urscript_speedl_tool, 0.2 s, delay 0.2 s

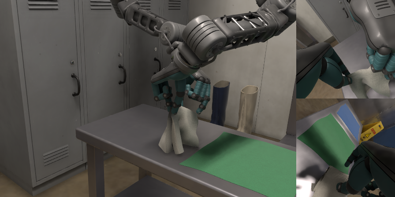R 124 273 790, -23 93 -27, 76 0 -65, 29, tips 15 16 124, 15 77 125, 7 44 74, -10 40 66. L 63 259 735, 5 100 6, 75 0 -67, 0, tips 15 -34 125, 17 -48 125, 6 -45 63, -10 -43 56. Camera 831, 1 30 95, 100 -2 0

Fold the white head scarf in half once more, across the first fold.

speedl(in_tool([0.020, 0.001, 0.037, -0.03, -0.34, -0.02]), a=5) # right
rq_move(177) # right
set_thumb([0.000, 0.000, 0.000]) # right
set_index([0.000, 0.000, 0.000]) # right
set_middle([0.000, 0.000, 0.000]) # right
set_ring([0.000, 0.000, 0.000]) # right
speedl(in_tool([0.000, 0.000, 0.000, 0.00, 0.00, 0.00]), a=5) # left
rq_move(255) # left
set_thumb([0.000, 0.000, 0.000]) # left
set_index([0.000, 0.000, 0.000]) # left
set_middle([0.000, 0.000, 0.000]) # left
set_ring([0.000, 0.000, 0.000]) # left
